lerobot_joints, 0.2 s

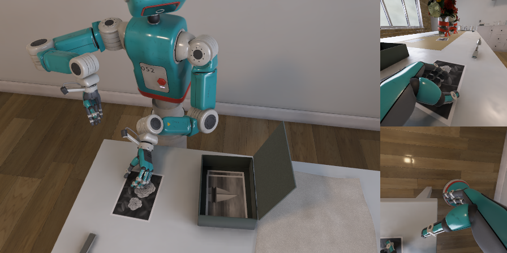R joints 87 55 -71 136 -100 92 30, 320 -96 75, 55 54 -64, -38 -52 -77, 63, tips 10 -7 82, 14 68 83, 2 69 83, -8 69 81, -19 68 68. L joints 26 12 -32 112 -28 -70 106, 443 73 17, 71 -40 -58, -57 -81 -13, 32, tips 10 -10 82, 14 -52 83, 2 -52 83, -8 -52 80, -15 -54 72. Torso joints 208. Camera 872 388 728, -67 -23 -71, -32 95 0
{"right_j1.pos": 87.2, "right_j2.pos": 54.8, "right_j3.pos": -71.3, "right_j4.pos": 135.7, "right_j5.pos": -99.7, "right_j6.pos": 91.8, "right_j7.pos": 29.9, "right_grip.pos": 100, "right_thumb_x.pos": 10.0, "right_thumb_y.pos": -7.0, "right_thumb_z.pos": 81.5, "right_index_x.pos": 13.8, "right_index_y.pos": 68.1, "right_index_z.pos": 82.5, "right_middle_x.pos": 2.5, "right_middle_y.pos": 68.7, "right_middle_z.pos": 83.0, "right_ring_x.pos": -8.3, "right_ring_y.pos": 69.3, "right_ring_z.pos": 80.7, "right_little_x.pos": -18.7, "right_little_y.pos": 67.7, "right_little_z.pos": 68.2, "left_j1.pos": 25.5, "left_j2.pos": 11.9, "left_j3.pos": -31.9, "left_j4.pos": 111.9, "left_j5.pos": -27.9, "left_j6.pos": -69.7, "left_j7.pos": 106.3, "left_grip.pos": 51, "left_thumb_x.pos": 10.0, "left_thumb_y.pos": -10.0, "left_thumb_z.pos": 82.2, "left_index_x.pos": 14.0, "left_index_y.pos": -52.2, "left_index_z.pos": 82.7, "left_middle_x.pos": 2.5, "left_middle_y.pos": -52.0, "left_middle_z.pos": 83.0, "left_ring_x.pos": -8.2, "left_ring_y.pos": -52.4, "left_ring_z.pos": 79.6, "left_little_x.pos": -15.4, "left_little_y.pos": -54.4, "left_little_z.pos": 71.8, "t1.pos": 207.9}

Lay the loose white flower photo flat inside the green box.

{"right_j1.pos": 87.3, "right_j2.pos": 54.8, "right_j3.pos": -71.3, "right_j4.pos": 135.6, "right_j5.pos": -99.7, "right_j6.pos": 91.8, "right_j7.pos": 29.9, "right_grip.pos": 100, "right_thumb_x.pos": 10.4, "right_thumb_y.pos": -6.5, "right_thumb_z.pos": 81.3, "right_index_x.pos": 13.8, "right_index_y.pos": 69.2, "right_index_z.pos": 82.2, "right_middle_x.pos": 2.5, "right_middle_y.pos": 68.0, "right_middle_z.pos": 82.9, "right_ring_x.pos": -8.2, "right_ring_y.pos": 69.4, "right_ring_z.pos": 80.6, "right_little_x.pos": -18.5, "right_little_y.pos": 67.0, "right_little_z.pos": 68.5, "left_j1.pos": 17.0, "left_j2.pos": 11.6, "left_j3.pos": -35.4, "left_j4.pos": 123.0, "left_j5.pos": -33.5, "left_j6.pos": -74.2, "left_j7.pos": 105.5, "left_grip.pos": 51, "left_thumb_x.pos": 10.2, "left_thumb_y.pos": -10.3, "left_thumb_z.pos": 82.3, "left_index_x.pos": 14.0, "left_index_y.pos": -52.9, "left_index_z.pos": 83.0, "left_middle_x.pos": 2.4, "left_middle_y.pos": -51.9, "left_middle_z.pos": 83.0, "left_ring_x.pos": -9.4, "left_ring_y.pos": -49.9, "left_ring_z.pos": 79.9, "left_little_x.pos": -22.4, "left_little_y.pos": -51.4, "left_little_z.pos": 72.8, "t1.pos": 207.8}
